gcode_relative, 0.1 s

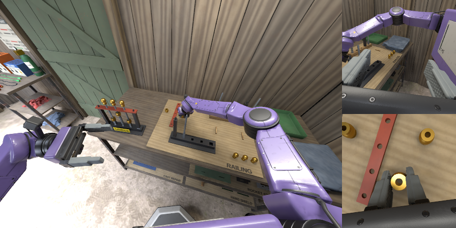R 701 -142 73, 45 5 -89, 12 -99 0, 26. L 327 183 375, 1 -100 -7, -100 -1 -8, 94. Base. Head -5 46. Camera 131 -7 683, 69 -6 -72, -9 -100 0

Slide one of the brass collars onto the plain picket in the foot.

T1 G91 G1 X-10.5 Y0.3 Z21.7 A0.0 B-0.1 C-2.4 S16.1
